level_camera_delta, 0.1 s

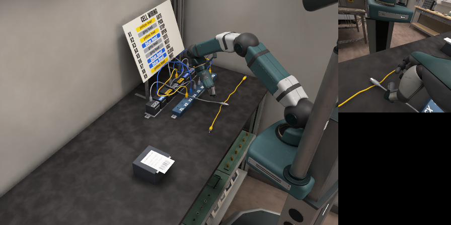R 231 945 1312, 44 89 11, 3 10 -99, 17, tips 17 24 107, 17 69 108, 7 43 74. Base. Camera 1027, 0 63 77, 100 0 0

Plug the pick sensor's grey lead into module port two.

R512532505490500497499t500500500i499500501m500500500 B500500500
